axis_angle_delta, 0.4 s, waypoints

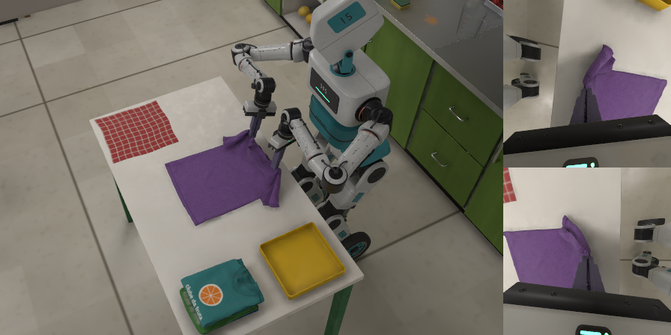R 401 -123 899, 24 0 -97, -94 23 -24, 3. L 398 73 898, 24 0 -97, 91 34 23, 3. Base. Camera 1108 1270 2557, -29 -57 -77, -89 46 -1

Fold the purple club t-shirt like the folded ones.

right position: -0.2 0.0 -0.1; rotation: 0.13 -0.99 0.01 1.1; gripper: 0.0
left position: -0.2 0.0 -0.1; rotation: 0.14 -0.99 -0.01 1.1; gripper: 0.0
